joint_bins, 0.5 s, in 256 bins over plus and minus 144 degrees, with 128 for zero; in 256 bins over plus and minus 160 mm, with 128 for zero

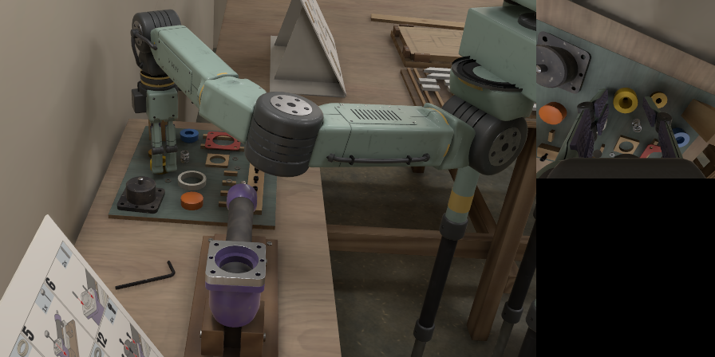R joints -10 98 85 88 82 95 101, 686 -319 42, 0 0 -100, 0 -100 0, 56. Torso joints 582. Camera 898 758 666, -32 -79 -52, -94 34 6

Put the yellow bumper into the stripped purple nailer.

128 128 128 128 128 128 128 65 128
